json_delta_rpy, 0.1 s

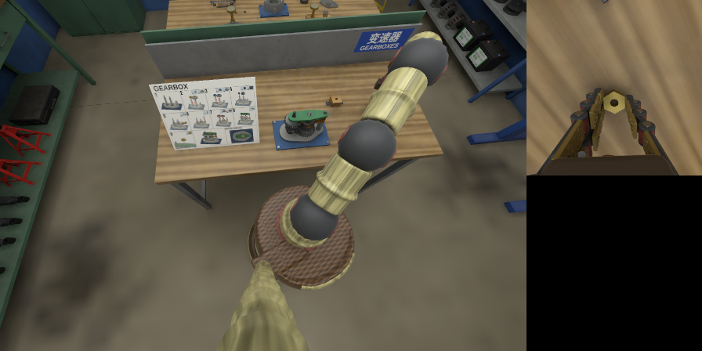R 368 -666 24, 0 -1 -100, 62 -79 1, 31. Camera 25 156 842, 32 -17 -93, -47 -88 0

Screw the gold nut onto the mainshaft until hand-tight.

{"arm": {"position": {"x": 0.2, "y": -0.8, "z": 7.8}, "grip": 0.00}}
